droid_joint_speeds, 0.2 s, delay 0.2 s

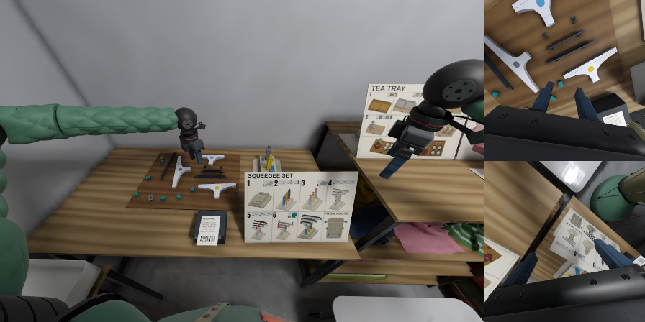R joints 107 79 -93 134 -78 97 1, 521 -375 382, 0 1 -100, -82 58 0, 110. L joints 95 58 -106 117 87 -78 25, 681 283 186, 0 -1 -100, -56 -83 0, 43. Torso joints 693. Base. Camera 144 8 698, 73 8 -68, 11 -99 0

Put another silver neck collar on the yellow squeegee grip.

[0.01, 0.00, 0.00, -0.01, 0.01, 0.01, 0.00, 0.00, -0.04, 0.49, -0.17, 0.12, -0.17, 0.15, -0.74, 0.61, -0.006, 0.000, 0.000, 0.00]
